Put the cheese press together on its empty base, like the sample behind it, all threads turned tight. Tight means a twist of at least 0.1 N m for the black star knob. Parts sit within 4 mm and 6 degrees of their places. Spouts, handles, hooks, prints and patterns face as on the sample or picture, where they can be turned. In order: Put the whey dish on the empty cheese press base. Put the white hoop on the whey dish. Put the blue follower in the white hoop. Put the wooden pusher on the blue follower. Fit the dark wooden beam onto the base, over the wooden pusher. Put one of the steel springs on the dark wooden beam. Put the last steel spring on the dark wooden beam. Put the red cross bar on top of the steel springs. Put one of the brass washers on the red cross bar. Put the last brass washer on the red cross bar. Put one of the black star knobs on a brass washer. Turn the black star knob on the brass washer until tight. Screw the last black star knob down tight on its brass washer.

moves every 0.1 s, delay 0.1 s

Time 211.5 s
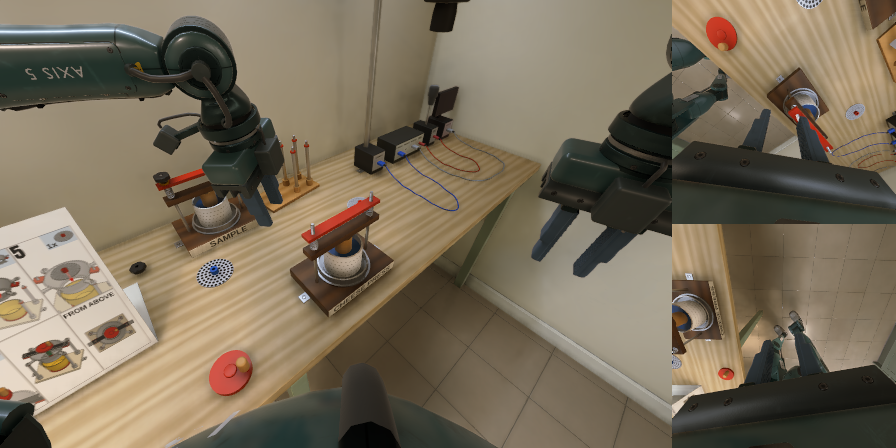C542 R565561300500600499582499443031e627519259 L472567329512599511525486596038e395515292 E505542

L482495486499517505500e488499489
L482495486500517504500e489498488
L483496485499518504500
L482496485499518504500
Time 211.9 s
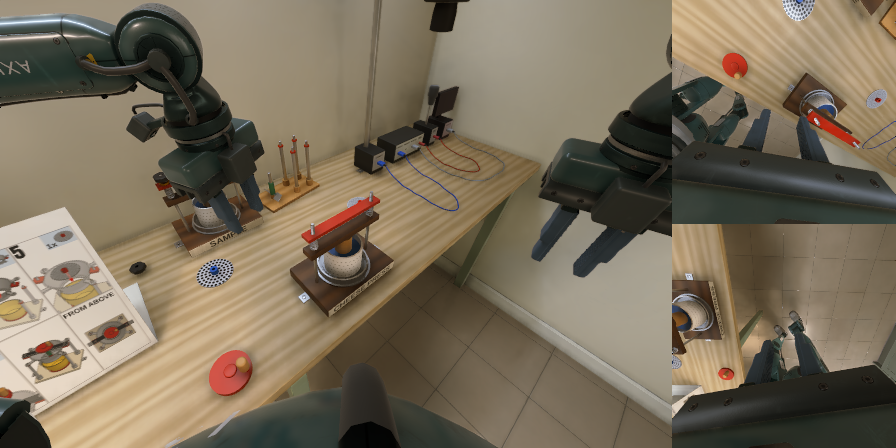C542 R565561300500600499582499443031e627519259 L464565322509599508551489585038e390515287 E505542

L482495486499518504500
L483495486498518504500
L483496486498517504500
L483496486498517503500
